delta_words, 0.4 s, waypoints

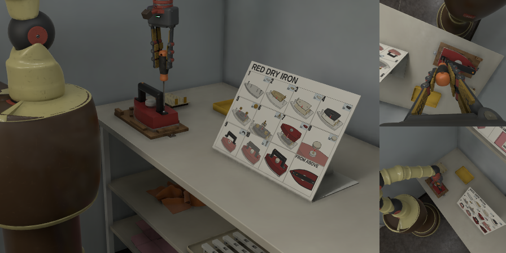R -81 457 1723, 1 100 0, -84 1 55, 31. Base. Camera 701, 0 37 93, 100 -1 0

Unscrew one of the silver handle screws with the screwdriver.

R right 2 near 3 cw 54 close 9 B500500500
